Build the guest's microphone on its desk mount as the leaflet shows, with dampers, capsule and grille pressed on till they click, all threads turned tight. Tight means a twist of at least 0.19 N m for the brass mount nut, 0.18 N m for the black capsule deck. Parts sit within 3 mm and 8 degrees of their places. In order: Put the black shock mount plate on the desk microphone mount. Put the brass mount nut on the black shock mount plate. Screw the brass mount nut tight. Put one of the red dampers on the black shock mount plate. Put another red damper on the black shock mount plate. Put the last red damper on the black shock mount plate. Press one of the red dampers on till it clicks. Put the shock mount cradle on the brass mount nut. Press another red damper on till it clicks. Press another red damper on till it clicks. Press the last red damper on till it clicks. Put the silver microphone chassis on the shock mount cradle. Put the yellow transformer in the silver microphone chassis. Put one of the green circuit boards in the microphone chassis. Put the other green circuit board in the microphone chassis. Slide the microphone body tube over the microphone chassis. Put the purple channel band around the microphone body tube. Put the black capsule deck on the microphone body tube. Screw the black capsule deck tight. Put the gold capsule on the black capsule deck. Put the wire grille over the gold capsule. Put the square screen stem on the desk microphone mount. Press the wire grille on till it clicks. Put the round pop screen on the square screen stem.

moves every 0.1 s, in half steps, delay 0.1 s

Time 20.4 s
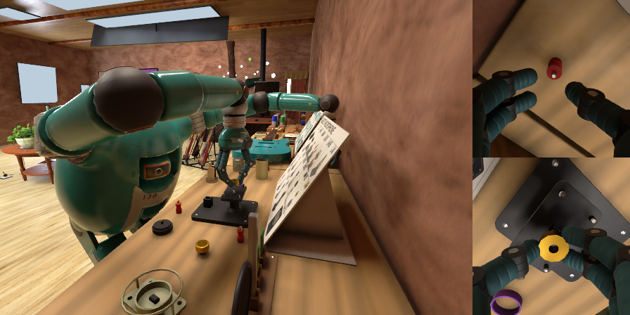C515 R502555399501600499413500450017t500483645i512517646m488517646e464500334 L593564469506600503408507462024t500521646i512480647m488479646e531505513

R500516500
R500518500e499502498
R500514500
hold
hold
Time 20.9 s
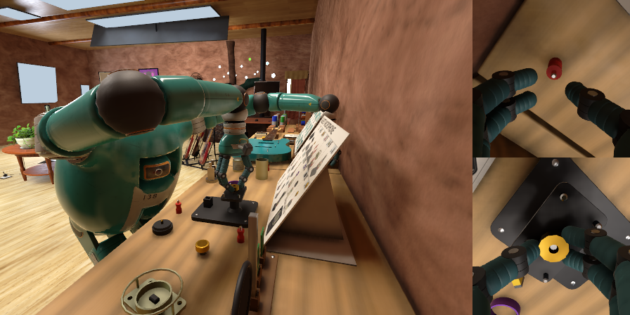C515 R502558399500600499413500450017t500483645i512517646m488517646e465501335 L593564469506600503408507462024t500521646i512480647m488479646e531505513

hold
R502500499501546497500t500509497i500492498m500493498
R502500499501592497500t500516494i500487496m500488496
R501500497502612499500t500519492i500484494m500485495e494480501
R501500497502612499500i500484494
R499502498502612499500i500484494
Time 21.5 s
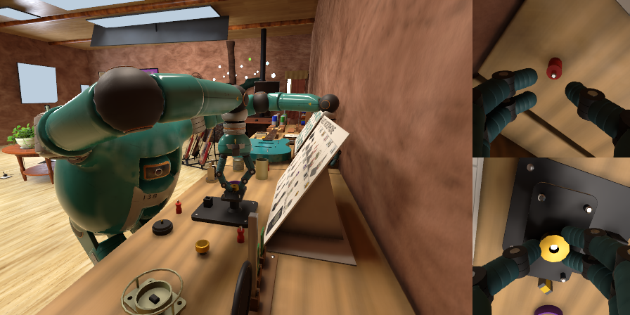C515 R502558399501600499400501501016t500484645i512517646m488516646e464499334 L593564469506600503408507462024t500521646i512480647m488479646e531505513

R499500498502614499500e494482501
R499500498500614500500
R497502499500614500500e493476505
R498500501500614500500
R498500501500612500500
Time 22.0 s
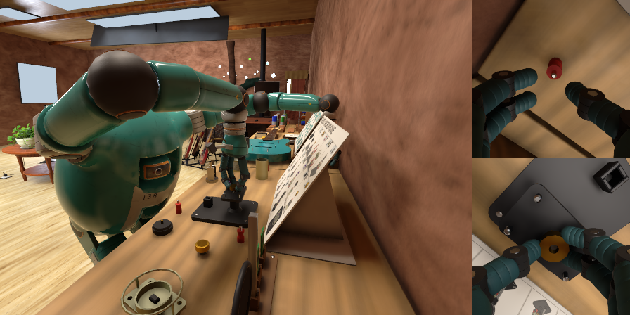C515 R502559398500600500460500592015t500484645i512516646m488516646e462493335 L593564469506600503408507462024t500521646i512480647m488479646e531505513

R498502501500614500500e493478505
R498500501499614498500
R498500501499614498500
R498502501502612499500e493474509
R499500503502612499500
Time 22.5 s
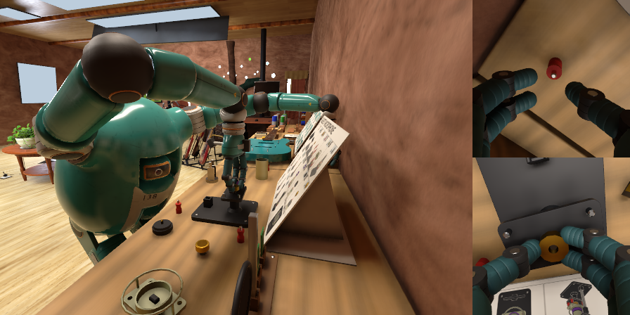C515 R501559398501600500550500587015t500484645i512516646m488515646e461489336 L593564469506600503408507462024t500521646i512480647m488479646e531505513

R499500503500614500500
R501500502500614500500e496476515
R501500502500614500500
R501500502500614500500e495472518
R501500502500614500500
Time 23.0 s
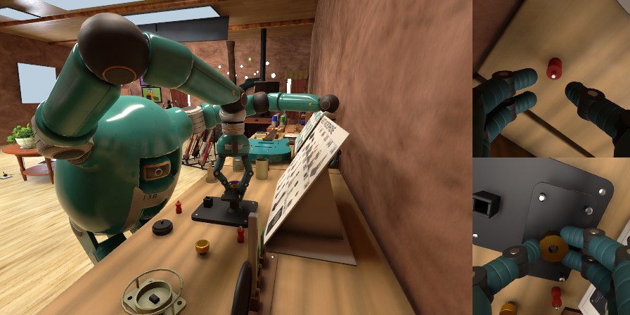C515 R501559399500600500600500490015t500484645i512516646m488515646e458480340 L593564469506600503408507462024t500521646i512480647m488479646e531505513

R503500501499612498500e494470520
R503500501499612498500
R503500501500614500500e498488512
R503500501500614500500
R504500500500614500500
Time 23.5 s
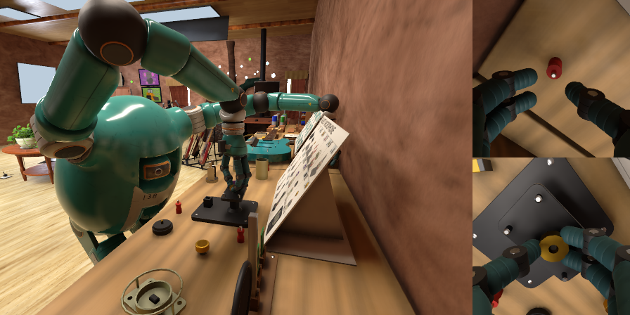C515 R501559399500600500542500409015t500484645i512516646m488516646e457475344 L593564469506600503408507462024t500521646i512480647m488479646e531505513

R504500498499606498500
R502500499499568498500
hold
hold
hold
